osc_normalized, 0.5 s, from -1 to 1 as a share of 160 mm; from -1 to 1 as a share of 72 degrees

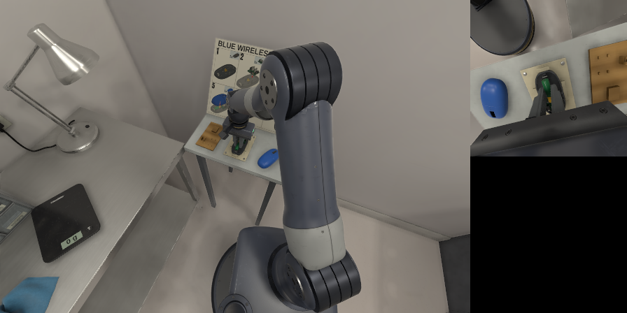R 483 239 890, 0 0 -100, 19 98 0, 12. Base. Camera 10 167 1533, 53 10 -84, 18 -98 0

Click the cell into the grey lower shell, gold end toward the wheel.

[0.003, -0.002, -0.088, 0.000, 0.000, 0.000, 1.00, 0.000, 0.000, 0.000]
